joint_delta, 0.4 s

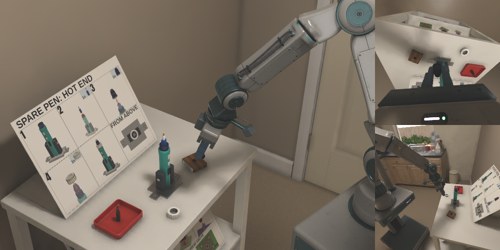R joints 9 24 48 120 -41 29 35, 477 256 145, 29 17 -94, -53 85 -1, 20. Torso joints 483. Camera -438 1085 1151, 61 -52 -60, -65 -76 0

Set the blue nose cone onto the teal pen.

R538499589364584650409480
